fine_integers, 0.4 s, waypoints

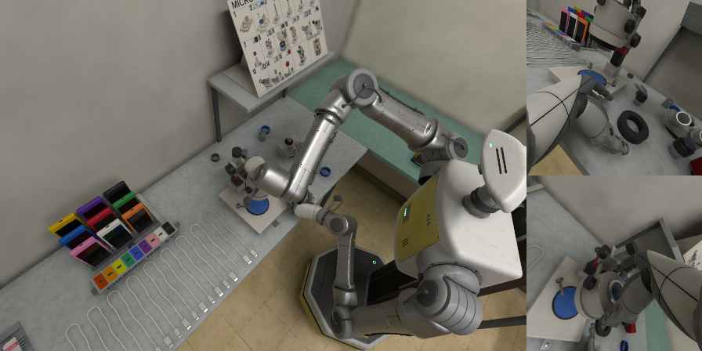R 636 12 220, -16 -27 -95, 81 -59 3, 84, tips 11 2 134, 26 105 136, 7 99 135, -11 47 60. L 495 -87 49, 40 -77 -50, -89 -46 -1, 64, tips 10 4 134, 16 -106 135, 7 -47 80, -11 -44 71. Base. Camera 501 491 995, 13 -54 -83, -94 -34 7
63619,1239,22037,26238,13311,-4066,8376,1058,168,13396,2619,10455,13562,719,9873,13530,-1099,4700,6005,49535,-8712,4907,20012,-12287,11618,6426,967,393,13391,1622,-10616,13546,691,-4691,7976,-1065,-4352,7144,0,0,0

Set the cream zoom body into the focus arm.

63602,1271,21852,26234,13317,-4056,6917,1207,2914,13295,2380,8709,13709,699,8675,13468,-1098,4707,6008,49545,-8742,4874,20022,-12301,11614,6402,1022,423,13392,1636,-10594,13582,688,-4691,7986,-1066,-4347,7098,11,11,1
